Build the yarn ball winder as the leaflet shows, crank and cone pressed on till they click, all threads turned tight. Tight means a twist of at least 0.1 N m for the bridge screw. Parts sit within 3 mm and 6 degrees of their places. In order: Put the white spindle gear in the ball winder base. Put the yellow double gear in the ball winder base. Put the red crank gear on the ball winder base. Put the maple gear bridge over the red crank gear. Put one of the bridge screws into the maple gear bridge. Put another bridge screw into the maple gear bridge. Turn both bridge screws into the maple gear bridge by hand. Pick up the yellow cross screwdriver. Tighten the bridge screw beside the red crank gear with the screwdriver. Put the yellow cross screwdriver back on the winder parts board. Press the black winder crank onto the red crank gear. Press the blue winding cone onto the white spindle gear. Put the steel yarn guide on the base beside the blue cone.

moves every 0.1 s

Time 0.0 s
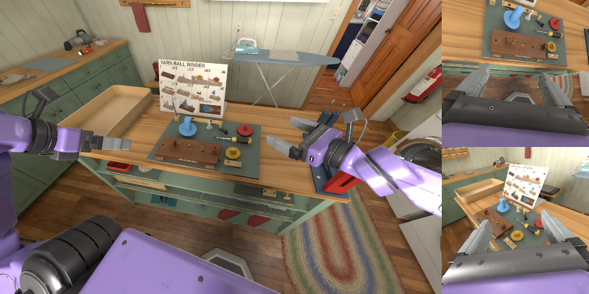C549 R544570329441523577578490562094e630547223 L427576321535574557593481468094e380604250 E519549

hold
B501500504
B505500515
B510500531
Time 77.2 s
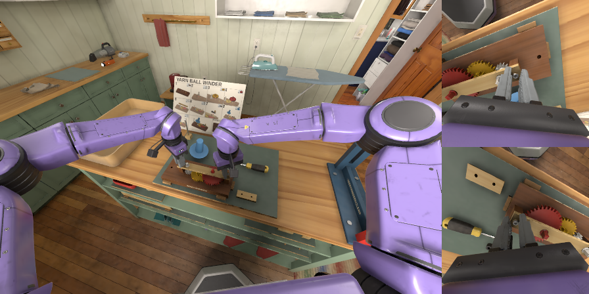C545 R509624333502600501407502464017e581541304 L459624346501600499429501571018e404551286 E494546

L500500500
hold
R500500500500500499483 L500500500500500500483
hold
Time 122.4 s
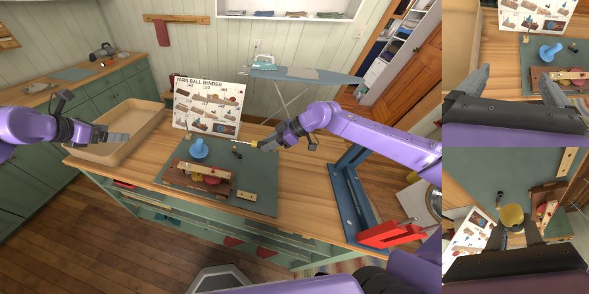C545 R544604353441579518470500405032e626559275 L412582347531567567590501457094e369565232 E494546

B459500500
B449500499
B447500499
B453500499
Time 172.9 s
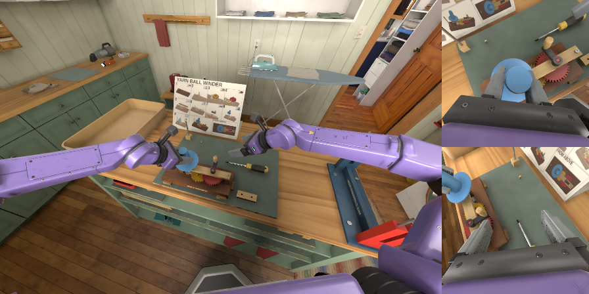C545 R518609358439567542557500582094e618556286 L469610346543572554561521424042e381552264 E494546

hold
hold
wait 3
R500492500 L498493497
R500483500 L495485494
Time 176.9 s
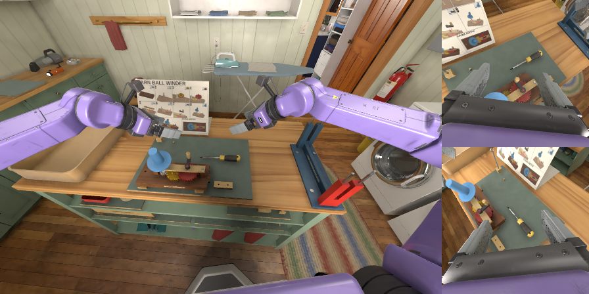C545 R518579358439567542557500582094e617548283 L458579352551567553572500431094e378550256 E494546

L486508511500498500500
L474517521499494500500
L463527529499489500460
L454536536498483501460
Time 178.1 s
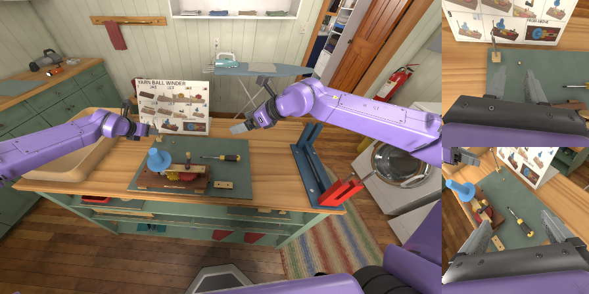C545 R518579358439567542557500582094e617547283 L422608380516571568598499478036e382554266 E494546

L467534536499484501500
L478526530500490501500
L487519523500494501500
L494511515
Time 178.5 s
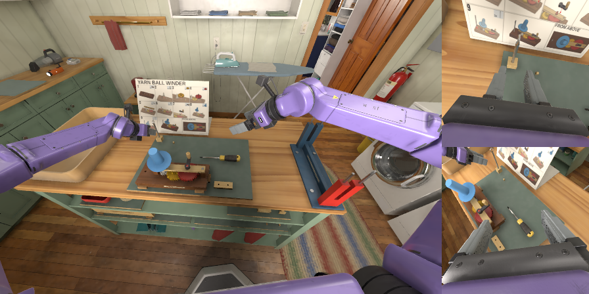C545 R518579358439567542557500582094e617547283 L414617390506572569600499492036e387557274 E494546

hold
hold
hold
hold
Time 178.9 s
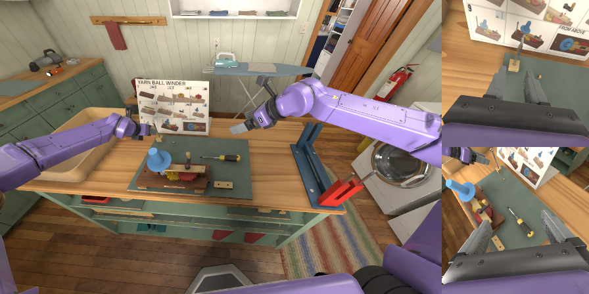C545 R518579358439567542557500582094e617547283 L413618392505572569600500493036e388558276 E494546

L500504507500499500500
L501508513
L502512520
L503514524500499501500
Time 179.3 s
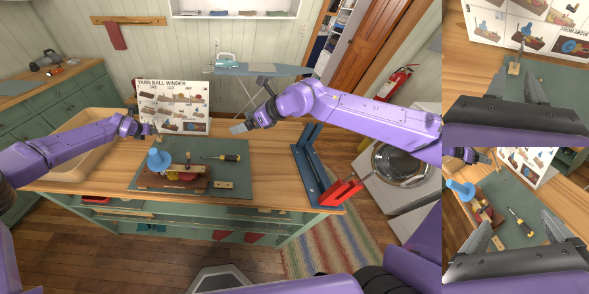C545 R518579358439567542557500582094e617548283 L413621396505572569600500494036e390559278 E494546

L503514525
L503513525
L502512521
L501510517
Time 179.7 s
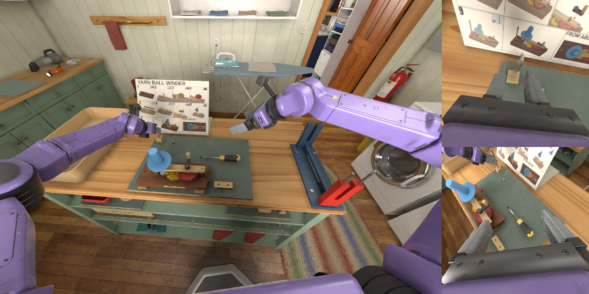C545 R518579358439567542557500582094e617547283 L414625403504572569600500494036e396564284 E494546

L501506511
L500503506
hold
L500500501
hold
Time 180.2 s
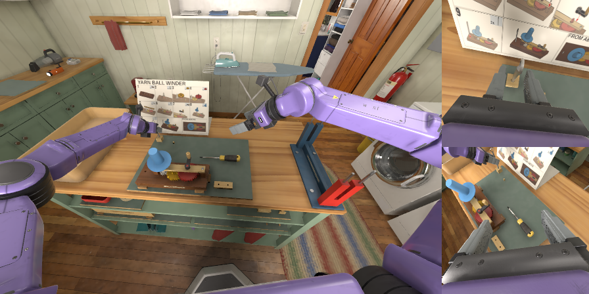C545 R518579358439567542557500582094e617548283 L414626405504572569600500494036e399566287 E494546

L500500500500500500464
hold
hold
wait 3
L500489500
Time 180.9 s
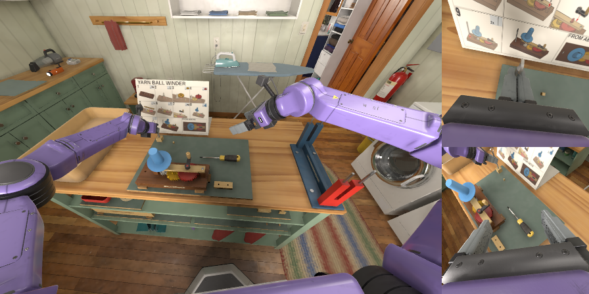C545 R518579358439567542557500582094e617548283 L414626405504572569600500494006e399566287 E494546

L500479500
L500469496
L500466489
L501467472
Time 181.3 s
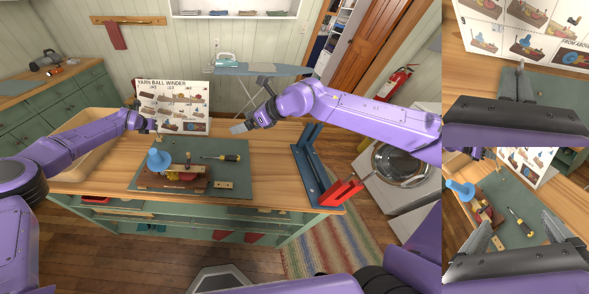C545 R518579358439567542557500582094e617547282 L414619404504572569600501494006e398562285 E494546

L502472454
L502478438
L503483427
L504488422
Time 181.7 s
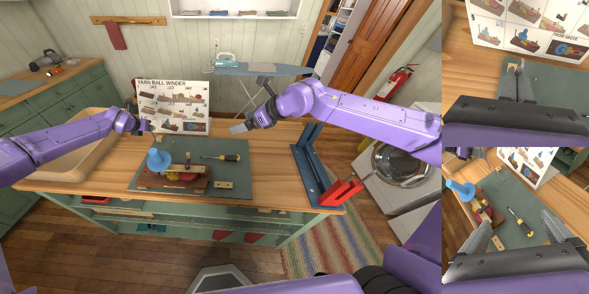C545 R518579358439567542557500582094e617548283 L415611390503572570600501494006e387554273 E494546

L505492420
L505495420499501499500
L505498421
L504501426
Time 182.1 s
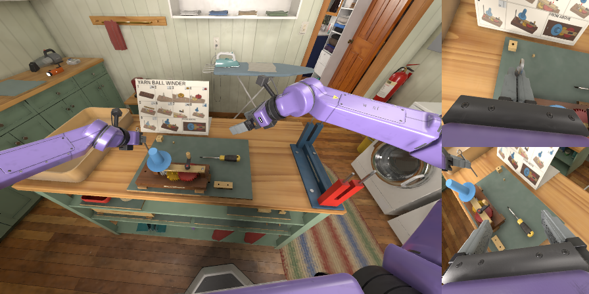C545 R518579358439567542557500582094e617548283 L416609366504572570600501494006e376554254 E494546

L504505434
L504512450
L503518465
L502522480
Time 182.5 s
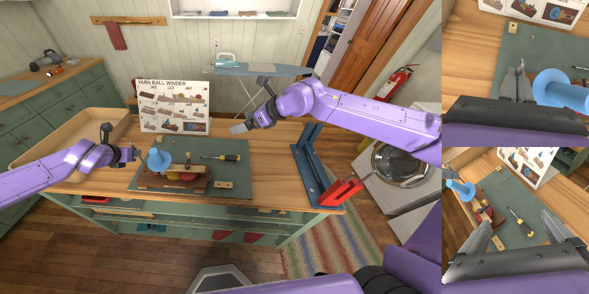C545 R518579359439567542557500582094e617548283 L417611349505572569600500494006e370561241 E494546

L501522490
hold
L500510498
hold
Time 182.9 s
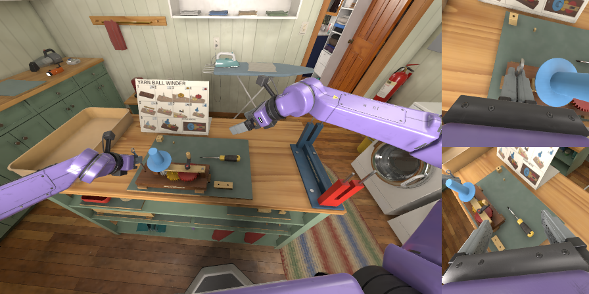C545 R518579358439567542557500582094e617548283 L417617346505572569600500493006e370563239 E494546

hold
hold
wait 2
L499501499500499500500
L499502499
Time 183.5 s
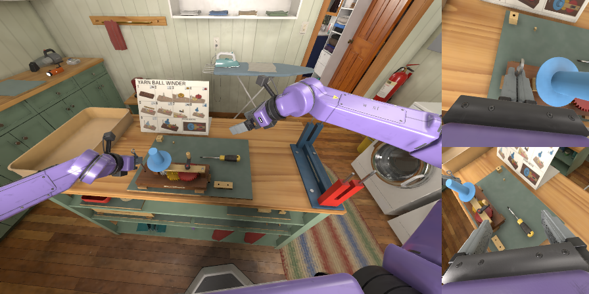C545 R518579358439567542557500582094e617548283 L417617346504572569600500494006e370563239 E494546

L499505499
L500506499
L500507499
L500507500
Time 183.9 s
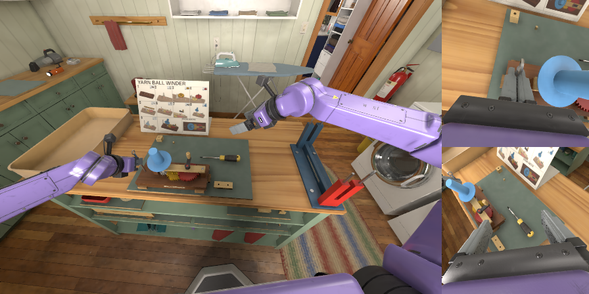C545 R518579358439567542557500582094e617548283 L417619346504572569600500494006e369563239 E494546

L500508500
L500508500
L500508500
L500507500
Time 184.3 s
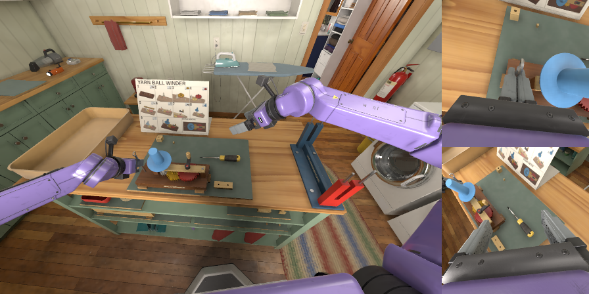C545 R518579358439567542557500582094e617548283 L417621346504572569600500494006e370564239 E494546

L500507500
L500507500
L500508500
L500506500
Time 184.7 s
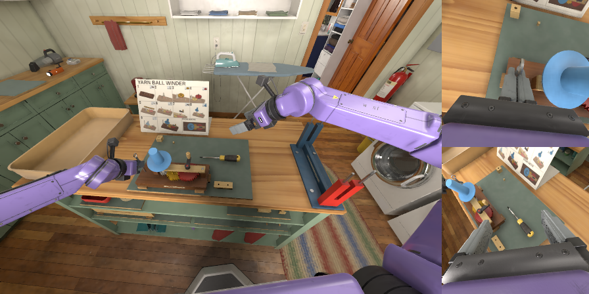C545 R518579358439567542557500582094e617548283 L417624346504572569600500494006e370564240 E494546

L500504500
hold
hold
hold
L500502500499500500522
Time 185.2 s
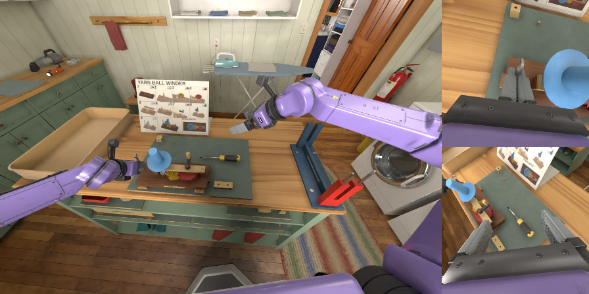C545 R518579358439567542557500582094e617548283 L417624346504572569600500494006e369564240 E494546

hold
hold
L500500500500500500500
hold
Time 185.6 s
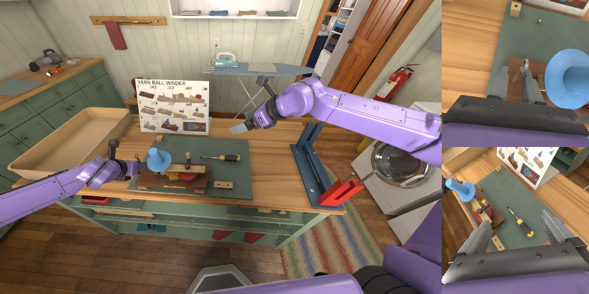C545 R518579358439567542557500582094e617548283 L417625346504573569600500494028e370564240 E494546

hold
hold
hold
hold
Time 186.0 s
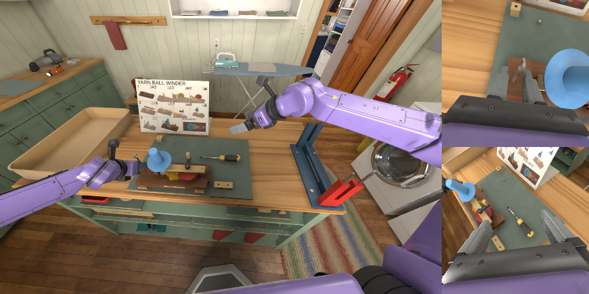C545 R518579358439567542557500582094e617548283 L417625346504572569600500494028e370564240 E494546

L500496493
L500491487
L500483485501502500500
L500476486501504500500
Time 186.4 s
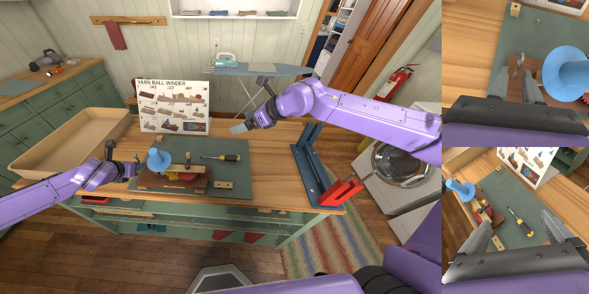C545 R518579358439567542557500582094e617548283 L417622343504572569600500494028e369566237 E494546

L500464490502510499500
L500454494503515499540
L498448499504520499540
L496448503504522499540
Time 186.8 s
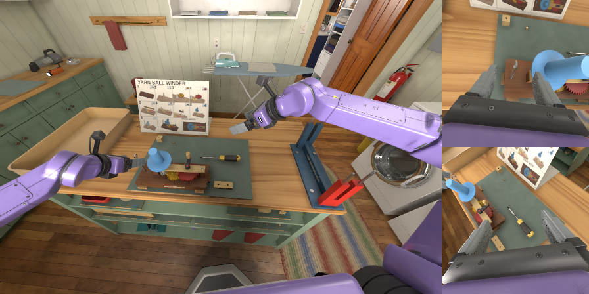C545 R518579358439567542557500582094e617548283 L416609341515570570598500479080e368570230 E494546

L492453509504521499526
L488460515504519499500
L487472517503514499500
L487482517
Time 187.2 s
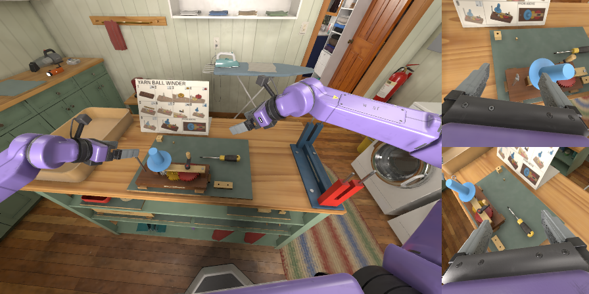C545 R518579358439567542557500582094e617548283 L413598345529568568592500461094e368569229 E494546

L491491512
hold
hold
hold
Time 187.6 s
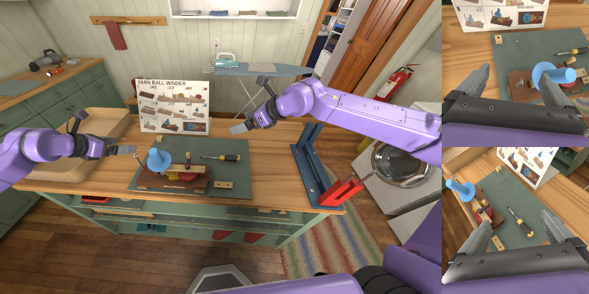C545 R518579358439567542557500582094e617548283 L411596347530567568591500459094e368567231 E494546

hold
hold
hold
hold
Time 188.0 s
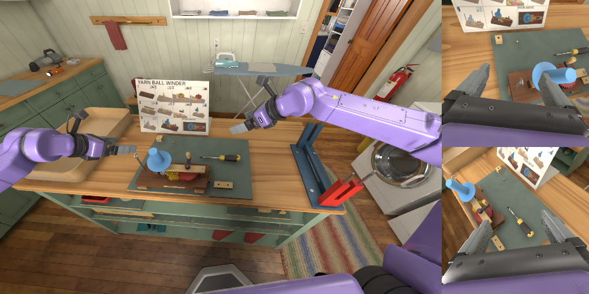C545 R518579358439567542557500582094e617548283 L411596347530567568591500460094e368567231 E494546

hold
hold
hold
hold
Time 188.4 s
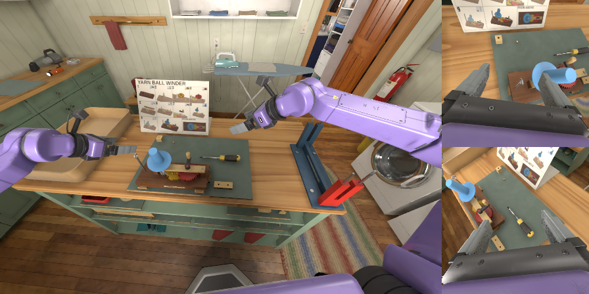C545 R518579358439567542557500582094e617548283 L411596347530567568591500460094e368567231 E494546

done
